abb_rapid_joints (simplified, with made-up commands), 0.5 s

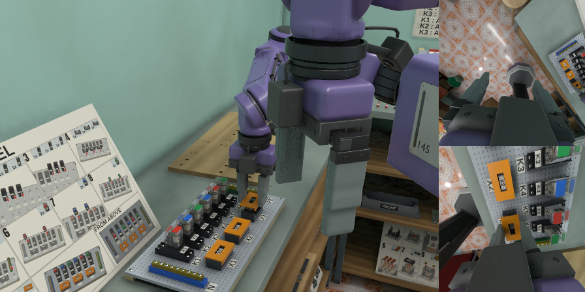R joints 108 58 68 121 -57 -95 40, 427 -201 63, 0 0 -100, 76 -65 0, 34. L joints 155 16 19 74 11 -105 46, 542 249 330, 0 0 -100, 0 -100 0, 94. Torso joints 722. Camera 743 604 549, -26 -88 -39, -96 29 1
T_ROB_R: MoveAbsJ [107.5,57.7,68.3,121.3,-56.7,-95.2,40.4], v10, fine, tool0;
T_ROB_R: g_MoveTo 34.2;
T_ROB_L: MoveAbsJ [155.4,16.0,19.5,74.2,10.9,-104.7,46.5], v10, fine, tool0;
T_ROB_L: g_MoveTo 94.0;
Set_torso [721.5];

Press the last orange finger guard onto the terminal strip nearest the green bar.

T_ROB_R: MoveAbsJ [106.2,57.3,67.5,121.2,-59.1,-93.4,40.1], v30, fine, tool0;
T_ROB_R: g_MoveTo 0.0;
